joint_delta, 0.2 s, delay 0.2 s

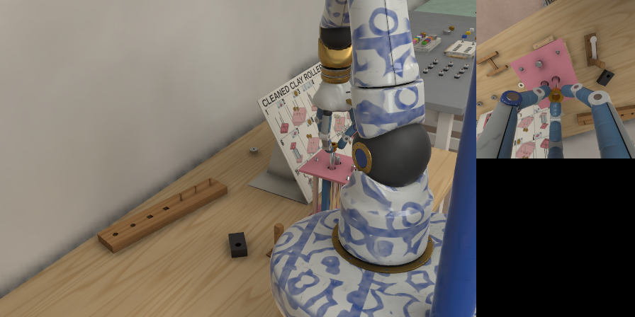R joints 41 14 -22 129 9 38 -94, 228 -296 242, 0 0 -100, 90 43 0, 19, tips 0 -17 146, 16 9 146, -15 8 147. Torso joints 585. Base. Camera -45 716 785, 39 -78 -48, -90 -42 -5

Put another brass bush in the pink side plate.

R504510503504507488494485t500507497i493496497m508495496 B500500500
